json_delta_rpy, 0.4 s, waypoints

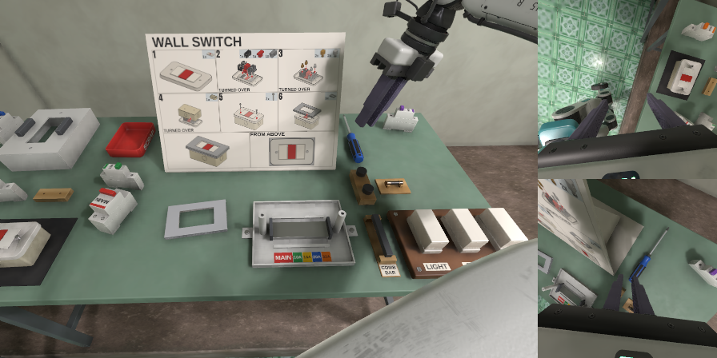R 491 -441 115, 11 24 -96, 1 -97 -25, 20. L 339 310 178, 0 0 -100, 100 0 0, 90. Base. Head -25 48. Camera 141 -33 457, 61 -28 -74, -42 -91 0

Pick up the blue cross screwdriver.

{"right": {"position": {"x": 83.4, "y": -49.9, "z": -11.8}, "rotation": {"roll": 3.7, "pitch": -2.2, "yaw": -17.9}}, "left": {"position": {"x": 0.3, "y": 0.1, "z": 0.0}}, "head": {"pan": 0.1, "tilt": 0.0}}
